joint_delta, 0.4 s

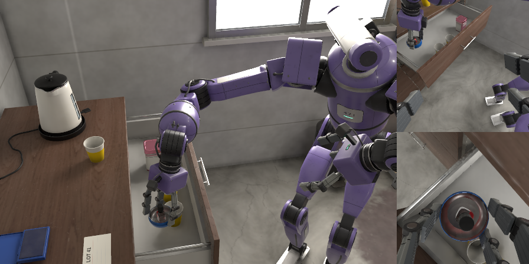R joints 70 71 -27 91 66 -86 -142, 682 -359 197, 25 -4 -97, -17 -99 0, 73. L joints 86 60 -18 109 -63 89 -17, 510 23 447, -20 -72 -66, -97 4 25, 128. Torso joints 326. Camera 1292 202 1102, -67 -46 -59, -56 83 -1

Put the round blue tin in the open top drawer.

R445449466454439598491497
